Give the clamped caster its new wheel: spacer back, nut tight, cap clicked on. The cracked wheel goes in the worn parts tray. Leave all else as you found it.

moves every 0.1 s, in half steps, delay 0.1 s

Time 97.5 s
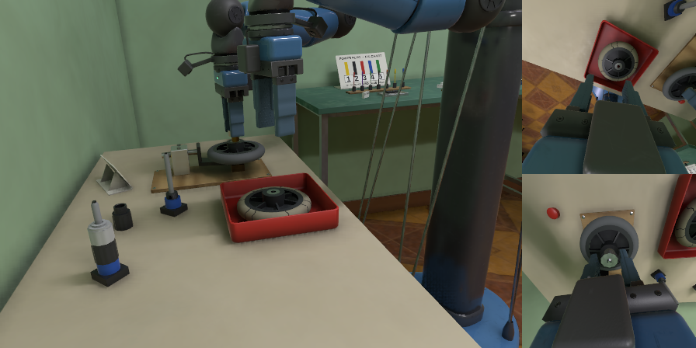C521 R482554454500600500539500408039e544498504 L502538394500600500457500590054e579495413

hold
hold
hold
R500500500500526500500
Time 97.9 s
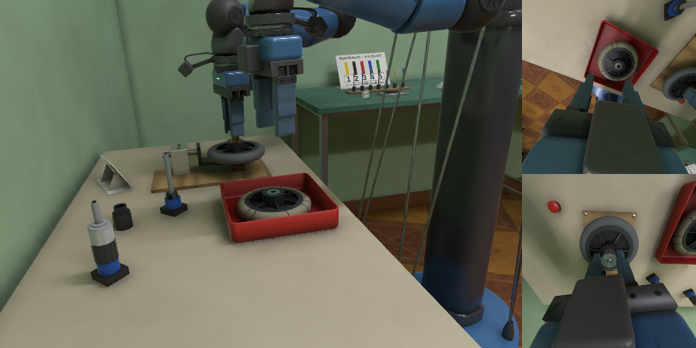C521 R482554454500600500541500409028e544498504 L502538394500600500457500590054e579495413

R500500500500574500500
R500500500500606500500
R500500500500614500500
R500500500500614500500
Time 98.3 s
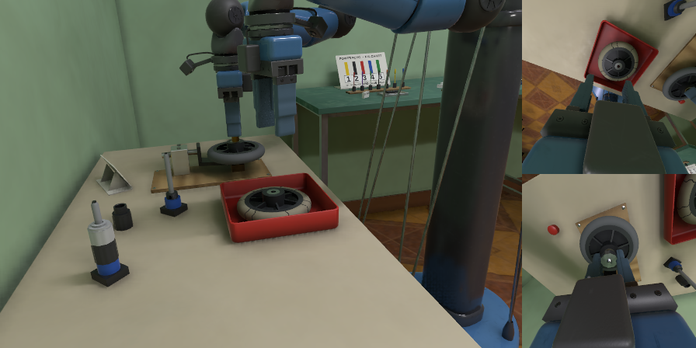C521 R482554454500600500482500402028e544498504 L502538394500600500457500590054e579495413

R500500500500614500500
R500500500500616500500
R500500500500616500500
R500500500500616500500
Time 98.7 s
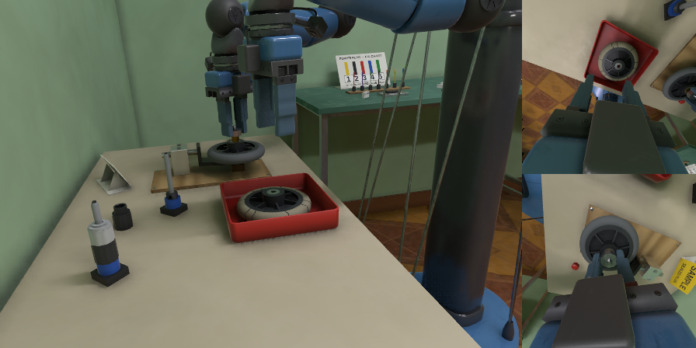C521 R482554454500600500413500451028e544498504 L503538394500600500457500590054e579495413

R500500498500616500500
R500500498500616500500
R500500498500616500500
R500500498500614500500
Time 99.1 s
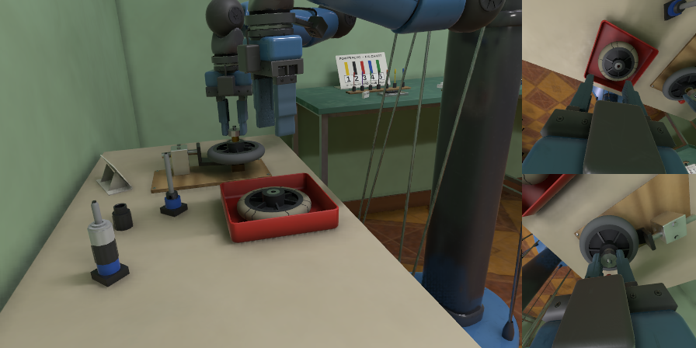C521 R482554454500600500407500537028e544498504 L503538394500600500457500590054e579495413

R500500500500614500500
R500500500500616500500
R500500500500616500500
R500500500500616500500
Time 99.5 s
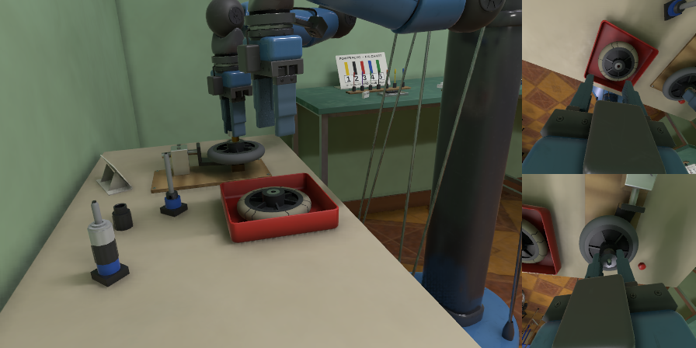C521 R482554454500600500469500595028e544498504 L503538394500600500457500590054e579495413

R500500500500616500500
R500500500500616500500
R500500500500614500500
R500500500500614500500
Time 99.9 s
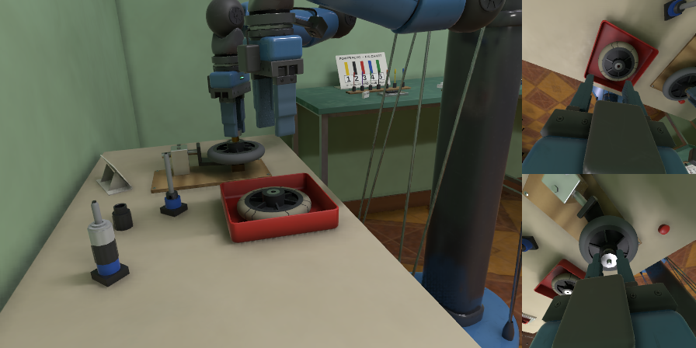C521 R482554454500600500555500584028e544498504 L502538394500600500457500590054e579495413

R500500500500616500500
R500500500500616500500
R500500500500616500500
R500500500500616500500
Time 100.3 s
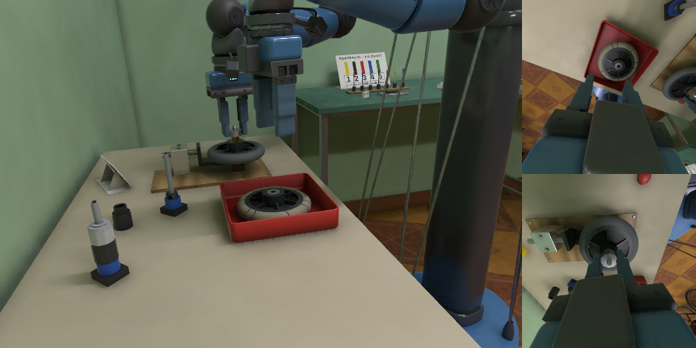C521 R482554454500600500599500511028e544498504 L502538394500600500457500590054e579495413

R500500500500614500500
R500500500500588500500
R500500500500542500500
hold
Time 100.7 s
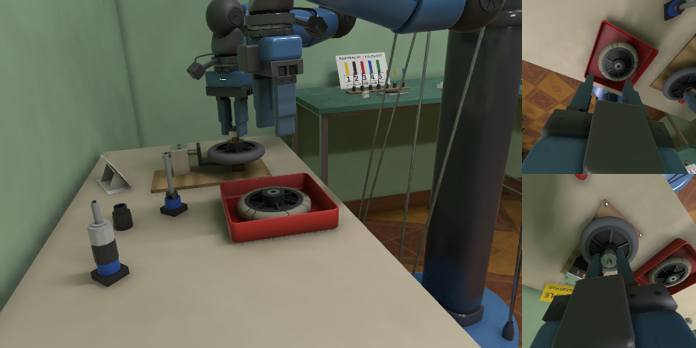C521 R482554454500600500582500442028e544498504 L502538394500600500457500590054e579495413

hold
R500500500500500500511
hold
hold
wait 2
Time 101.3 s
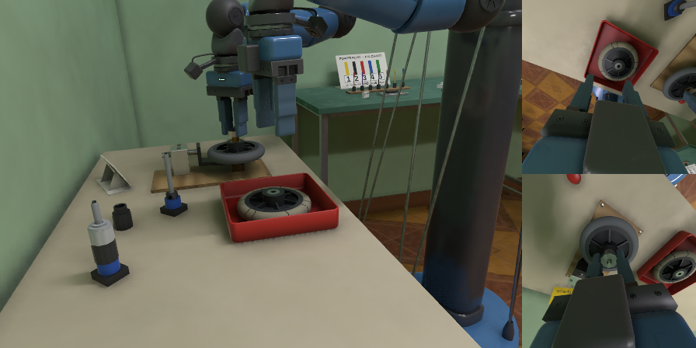C521 R482554454500600500581500441031e544498504 L503538394500600500457500590054e579495413

hold
R500498500500492500500
R500498500500454500500
R500498500500412500500
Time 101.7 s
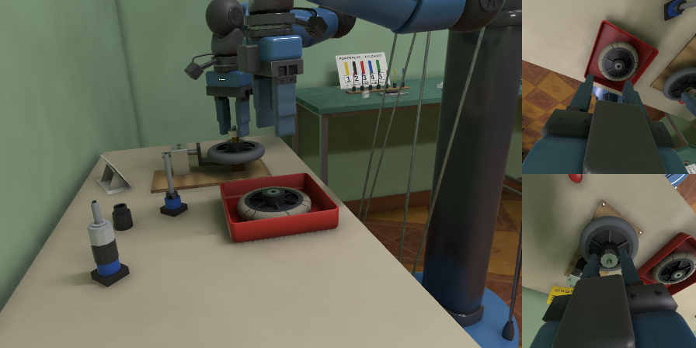C521 R482554454500600500589500454039e544498504 L502538394500600500457500590054e579495413

R502500500500394500500
R500500500500392500500
R500500502500392500500
R500500500500392500500
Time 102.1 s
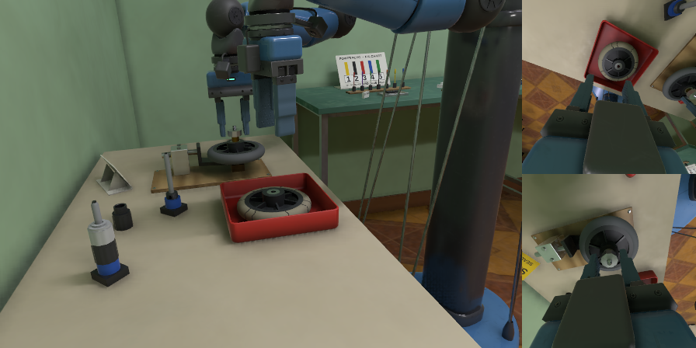C521 R482554454500600500594500534039e544498504 L502538394500600500457500590054e579495413

R500500500500392500500
R500498500500390500500
R500498500500390500500
R502500500500392500500
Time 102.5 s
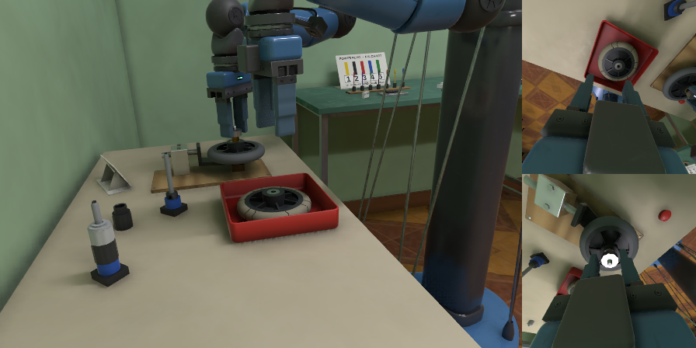C521 R482554454500600500538500593039e544498504 L502538394500600500457500590054e579495413

R502500500500392500500
R500500500500392500500
R500500502500390500500
R500500502500390500500
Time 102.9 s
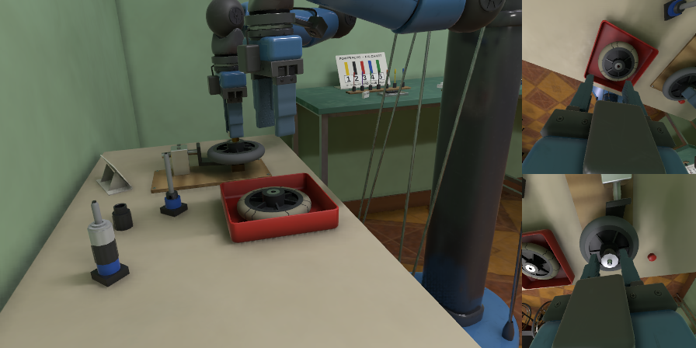C521 R482554454500600500457500590039e544498504 L502538394500600500457500590054e579495413

R500500500500390500500
R500498500500392500500
R500498500500392500500
R500500500500390500500
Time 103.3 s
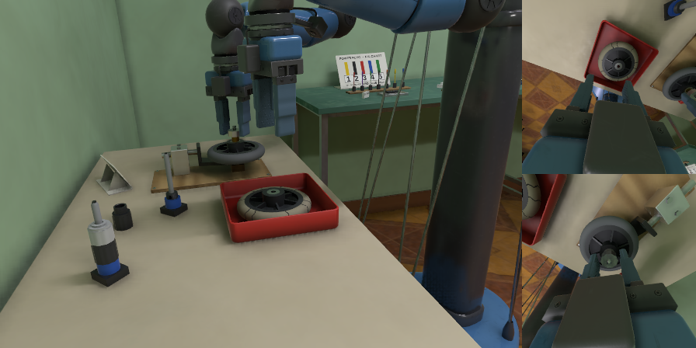C521 R482554454500600499408500538039e544498504 L502538394500600500457500590054e579495413

R500500500500390500500
R500500500500398502461
R500500500500438502500
R502498500500480500500
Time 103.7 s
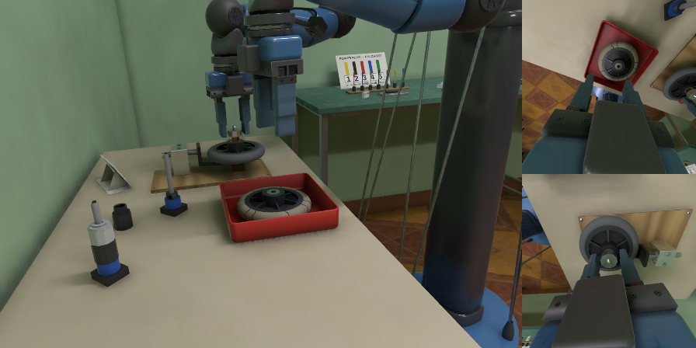C521 R482554454500600500407500463039e544498504 L502538394500600500457500590054e579495413

hold
R500500500
hold
hold
hold
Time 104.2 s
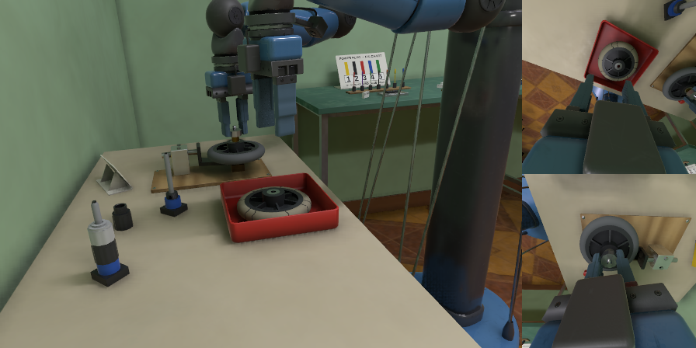C521 R482554454500600500408500460028e544498504 L503538394500600500457500590054e579495413

R500500500500544500500
R500500500500590500500
R500500500500604500500
R500500500500604500500
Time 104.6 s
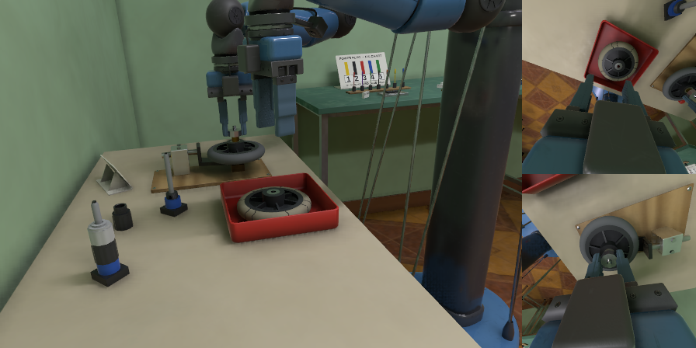C521 R482554454500600500401500512028e544498504 L502538394500600500457500590054e579495413

R500500500500604500500
R500500500500606500500
R500500500500606500500
R500500500500606500500
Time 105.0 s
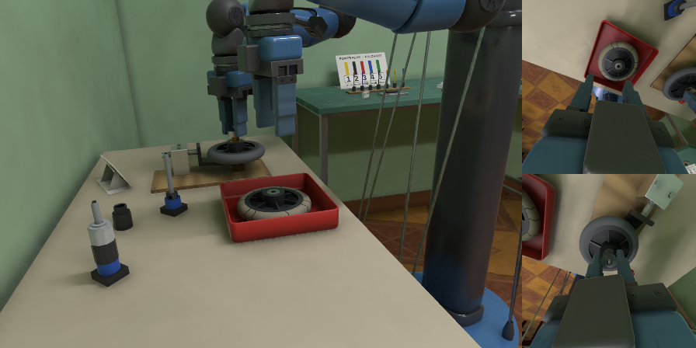C521 R482554454500600500433500574028e544498504 L502538394500600500457500590054e579495413

R500500500500606500500
R500500500500604500500
R500500500500604500500
R500500500500604500500
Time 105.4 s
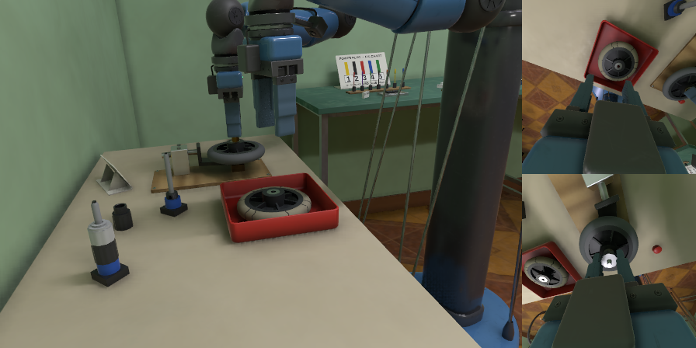C521 R482554454500600500516500599028e544498504 L502538394500600500457500590054e579495413

R500500500500600500500
R500500500500594500500
R500500500500586500500
R500500500500578500500
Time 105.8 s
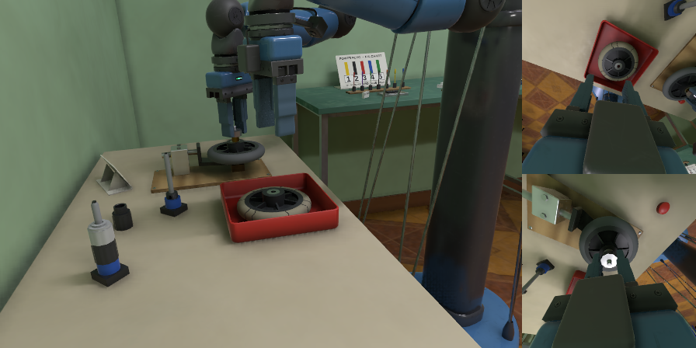C521 R482554454500600500576500565029e544498504 L503538394500600500457500590054e579495413

R500500500500568500500
R500500500500556500500
R500500500500532500500
hold
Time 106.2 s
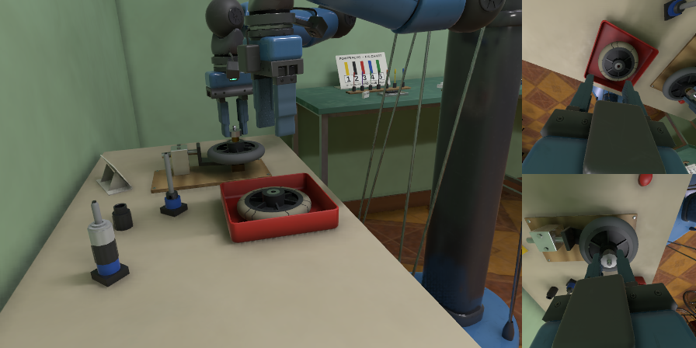C521 R482554454500600500595500531028e544498504 L503538394500600500457500590054e579495413

R500500500500506500500
hold
hold
R500500500500504500518
hold
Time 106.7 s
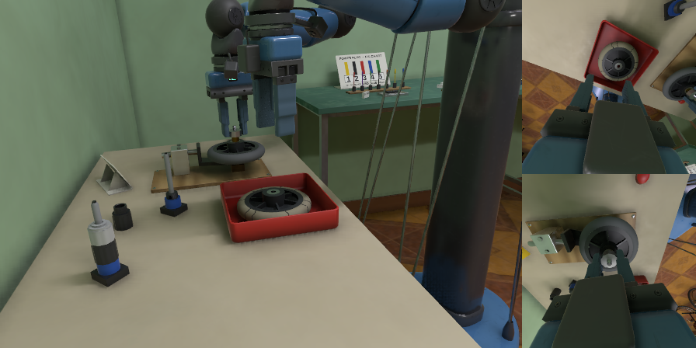C521 R482554454500600500595500530028e544498504 L502538394500600500457500590054e579495413

hold
hold
hold
hold
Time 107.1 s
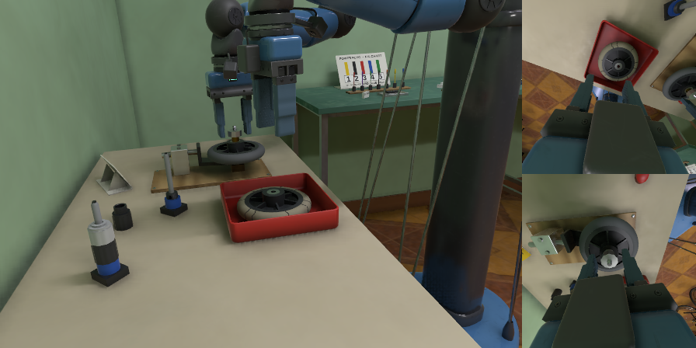C521 R482554454500600500596500529046e544498504 L502538394500600500457500590054e579495413

R500494500500498500492
R500474500500490500500
R502456504500480500500
R509456521500470500500
R516468544500462500500
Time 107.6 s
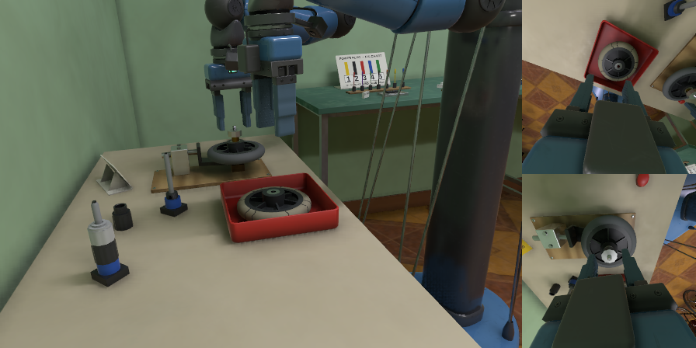C521 R482549454500600500593500536046e544498504 L502538394500600500457500590054e579495413

R525484571500450500500
R533496591500438500500
R536508594500434500500
R531520587500432500500
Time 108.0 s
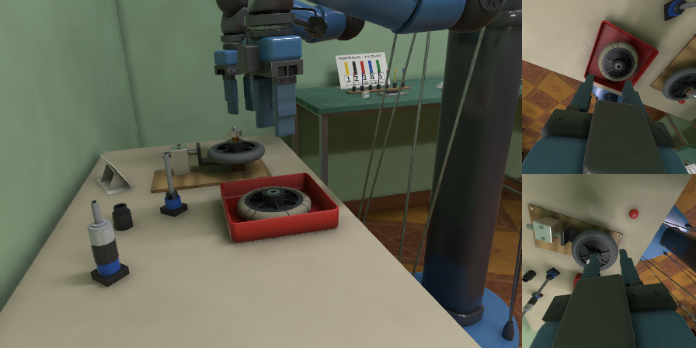C521 R488545471500600499568501573038e557500515 L502538394500600500457500590054e579495413

R524548568502436500500
R518572548502440500500
R510576529502452500500
R504568514500466500500
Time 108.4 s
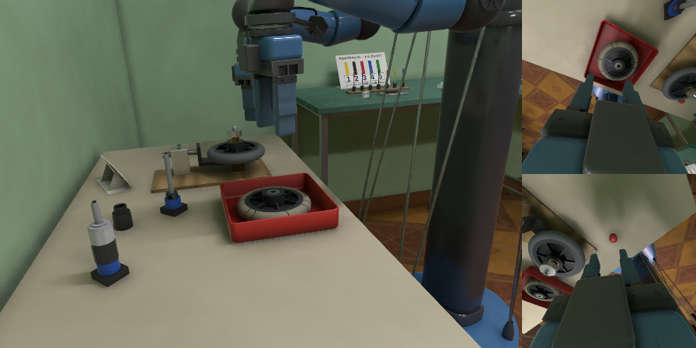C521 R493557485500600500528500596038e565500519 L503538394500600500457500590054e579495413

R500548504500482500500
R500526500
R500512500
R502506500
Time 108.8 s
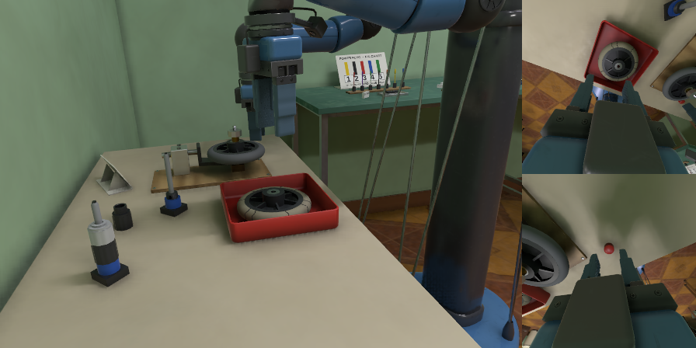C521 R493566486500600500517500599038e565500519 L502538394500600500457500590054e579495413

hold
hold
hold
R500516500
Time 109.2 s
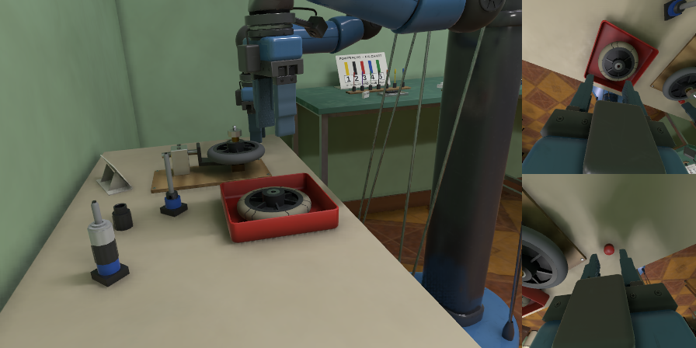C521 R493567486500600500517500599038e566500519 L502538394500600500457500590054e579495413

R500534500
R500536500
R500528500
R500520500
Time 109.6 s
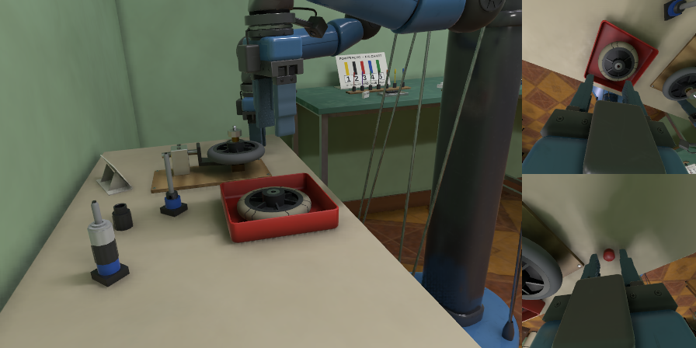C521 R493574486500600500517500599038e565500519 L502538394500600500457500590054e579495413

R500512500
R500506500
hold
hold
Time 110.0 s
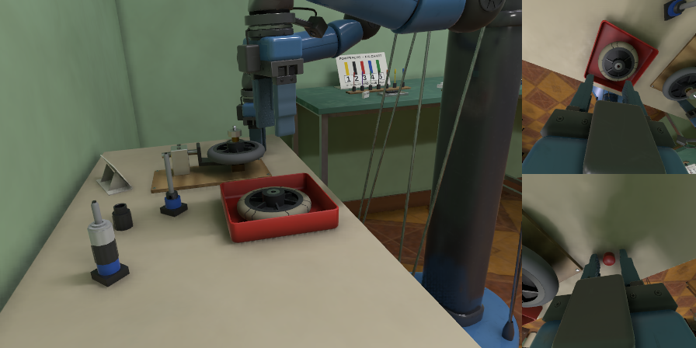C521 R493576486500600500517500599038e564500519 L502538394500600500457500590054e579495413

R500498500500500500462
hold
hold
hold
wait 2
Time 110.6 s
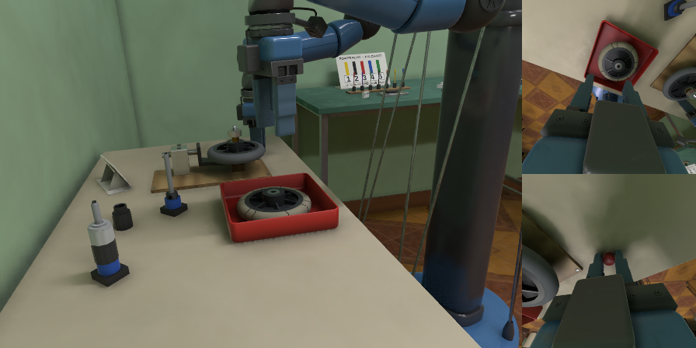C521 R493576486500600500517500599020e564500519 L502538394500600500457500590054e579495413

hold
hold
R500470500500498500500
R500438498500496500500
R500414498500490500500
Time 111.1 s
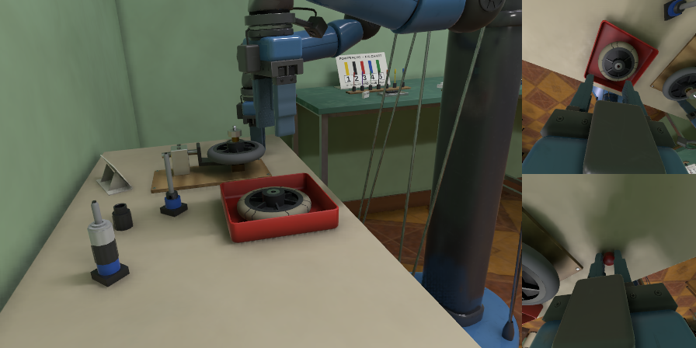C521 R493571486500600500516500599020e565500519 L502538394500600500457500590054e579495413

R500402496500486500500
R494400483500482500500
R488410465502480500500
R479438442502480498500
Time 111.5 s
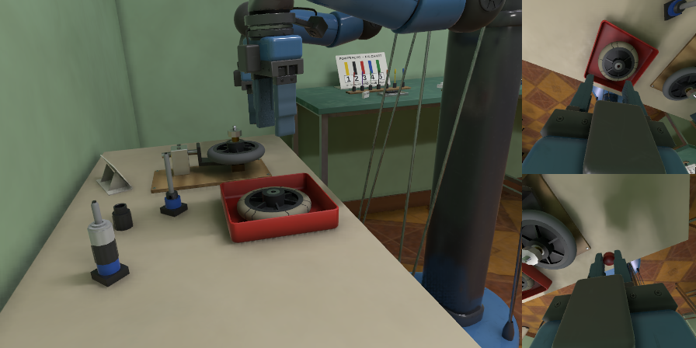C521 R492550483499600500504500600020e563500518 L503538394500600500457500590054e579495413

R472468421500480498500
R468488407500480500500
R466500403500482500500
R472510419498486500500
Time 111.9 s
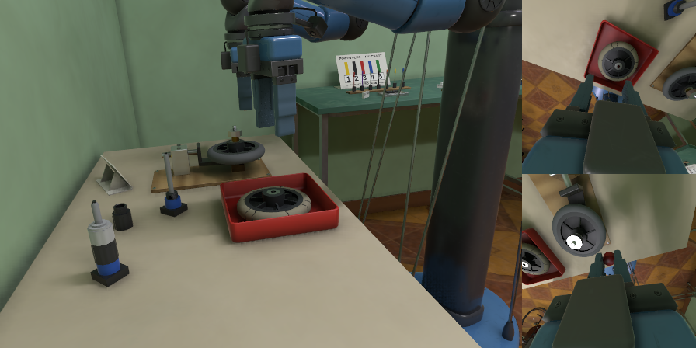C521 R487544468500600501491499600020e552500511 L502538394500600500457500590054e579495413

R478518438498490500500
R490518467498494500500
R497514490498500500500
R500510500498510500500
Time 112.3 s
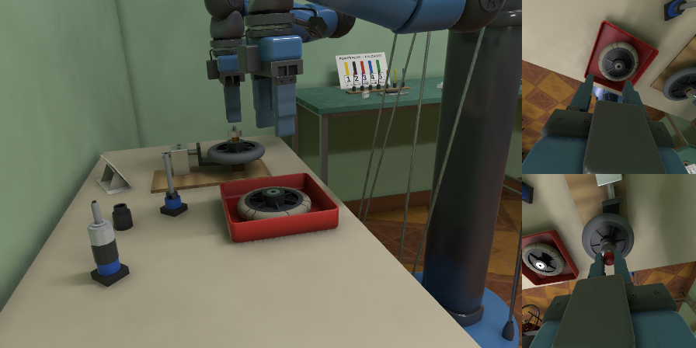C521 R482547454500600500482500598020e544498503 L502538394500600500457500590054e579495413

R500506502500520500500
R500506500500526500500
R500506500500528500500
R500506500500532500500
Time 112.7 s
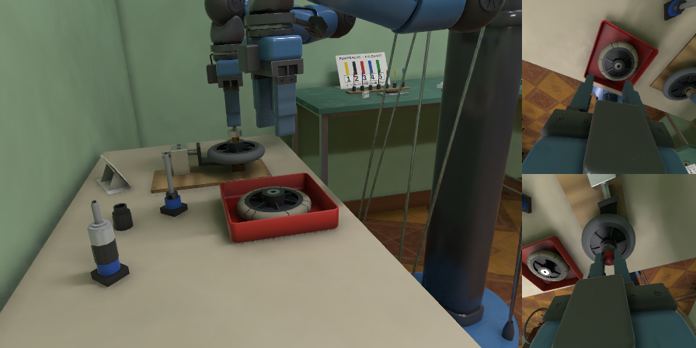C521 R482549454500600500498500600020e544498504 L503538394500600500457500590054e579495413

R500506500500534500500
R500502500500520500500
R500500500500506500500
hold
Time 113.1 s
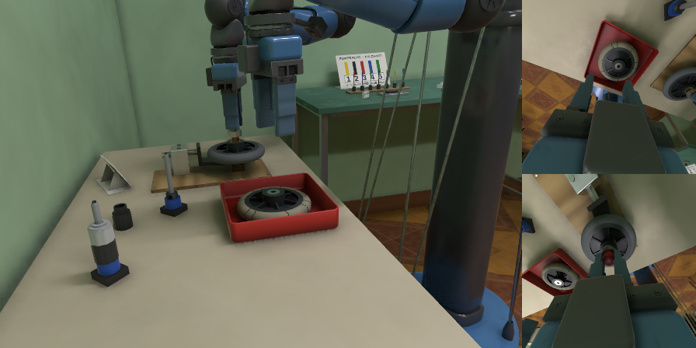C521 R482550454500600500516500599020e544498504 L502538394500600500457500590054e579495413

hold
R500502500
R500508500
R500512500
R500518500
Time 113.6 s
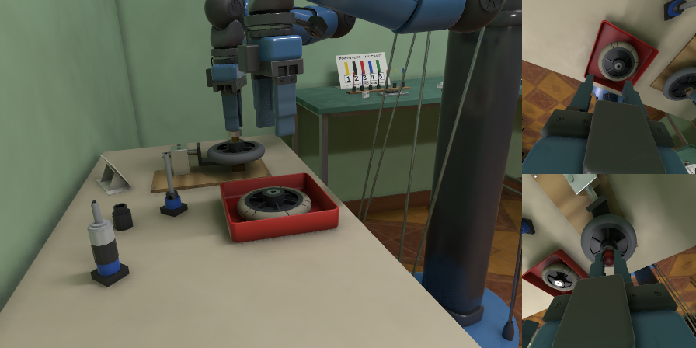C521 R482551454500600500517500599020e544497504 L503538394500600500457500590054e579495413

R500524500
R500530500
R500530500
hold
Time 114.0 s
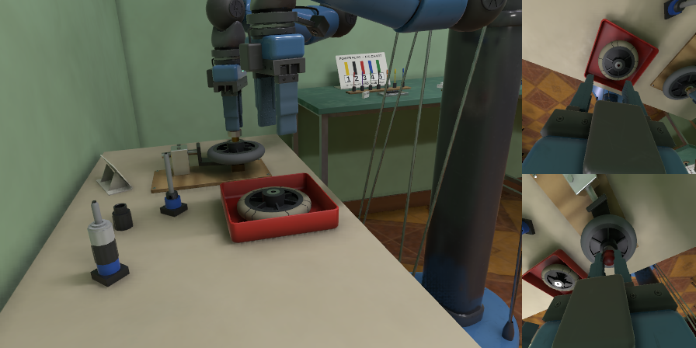C521 R482551454499600500517500599021e544497504 L503538395500600500457500590054e579495413

hold
hold
R500514500
R500504500
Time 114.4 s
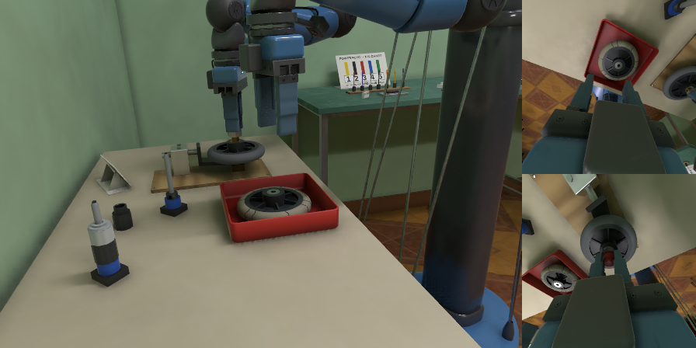C521 R482552454500600500517500599020e544498504 L503538395500600500457500590054e579495413

R500498500
R500494500
hold
hold
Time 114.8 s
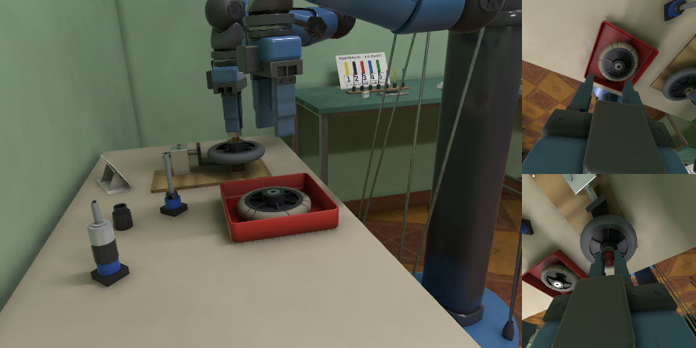C521 R482552454500600500517500599020e544498504 L502538394500600500457500590054e579496413

R500492500500500500517
hold
hold
hold
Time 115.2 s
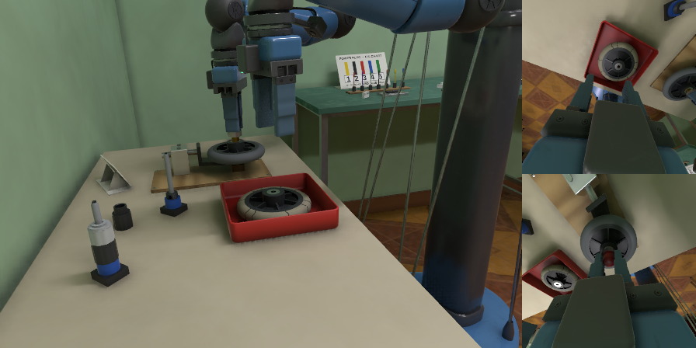C521 R482551454500600500517500599035e544498504 L502538394500600500457500590054e579495413

hold
hold
R500490500500496500500
R500468500500492500500
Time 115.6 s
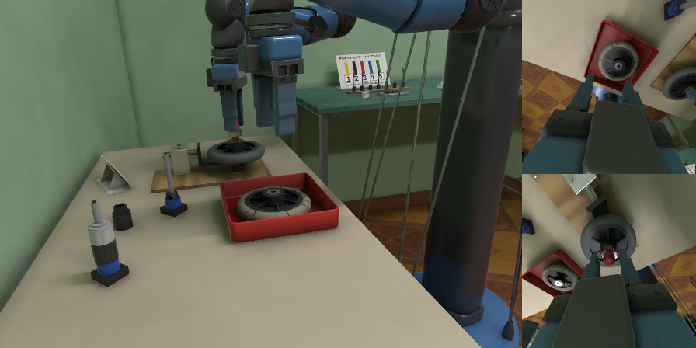C521 R482550454500600500516500599037e544498504 L502538394500600500457500590054e579495413

R497450508500486500540
R493444525500480500540
R488454550500474500540
R483472573500470500540
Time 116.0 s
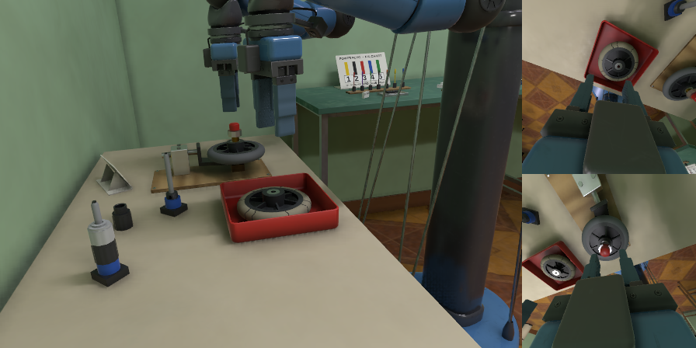C521 R481540458500600499504501600042e544498504 L502538394500600500457500590054e579495413

R476486586500466500540
R475492592502464500530
R475494592502464500500
R475494590500466500500
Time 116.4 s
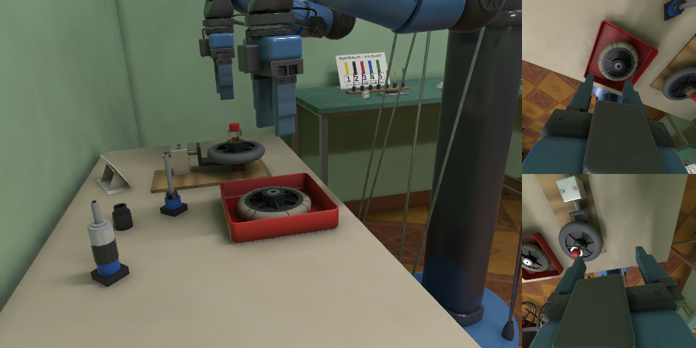C521 R476536477500600499477501597094e545498509 L502538394500600500457500590054e579495413

R478496579500472500500
R484496564502480502500
R489498544502488502500
R493498525502494500500
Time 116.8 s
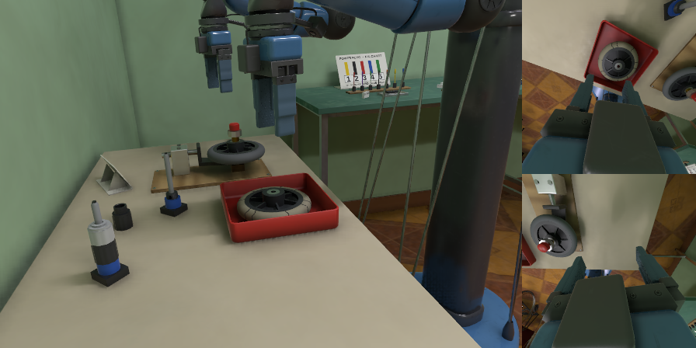C521 R471535493500600499459501591094e546499513 L502538394500600500457500590054e579495413

R496500513
R499500504
R500500502500500500500
hold
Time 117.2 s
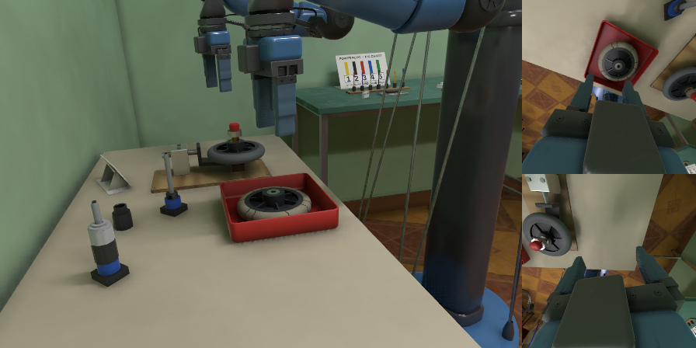C521 R470535495500600500458500591094e545499513 L502538394500600500457500590054e579495413

R500498500
hold
hold
hold
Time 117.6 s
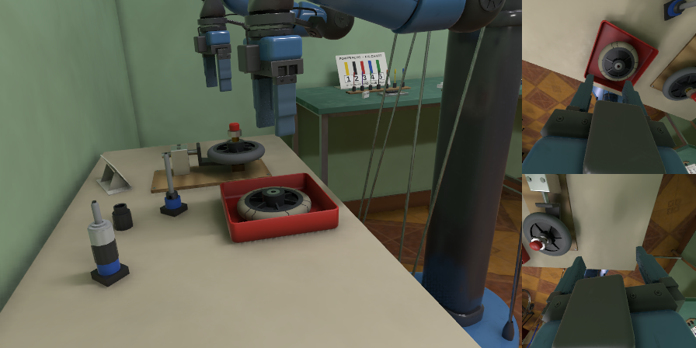C521 R470535495500600500458500591094e545499513 L502538394500600500457500590054e579495413

hold
hold
hold
hold
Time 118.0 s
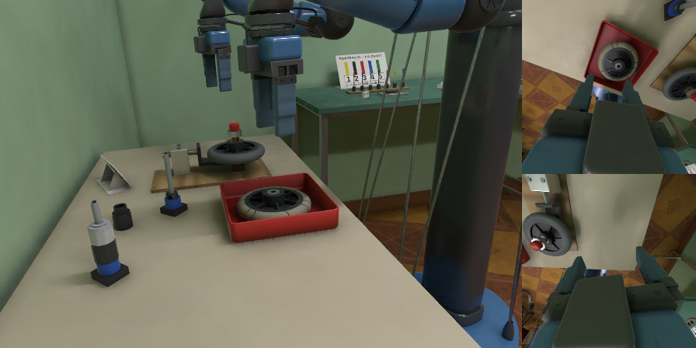C521 R470535495500600500458500591094e545499513 L502538394500600500457500590054e579495413

done
